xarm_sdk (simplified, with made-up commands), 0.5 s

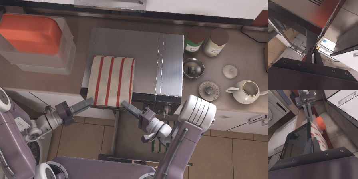R 401 -39 1186, 52 83 -18, 32 0 95, 7. L 400 109 1187, 59 -78 -19, 32 1 95, 9. Camera 158 -109 2122, 32 4 -95, 10 -99 0
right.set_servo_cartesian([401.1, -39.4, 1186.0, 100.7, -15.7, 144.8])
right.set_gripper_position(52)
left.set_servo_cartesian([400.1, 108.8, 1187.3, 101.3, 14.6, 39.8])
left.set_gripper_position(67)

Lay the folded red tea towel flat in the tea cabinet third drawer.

right.set_servo_cartesian([397.6, -39.7, 1237.5, 112.5, -29.6, 141.1])
right.set_gripper_position(3)
left.set_servo_cartesian([397.3, 108.9, 1237.8, 113.3, 26.5, 43.7])
left.set_gripper_position(1)
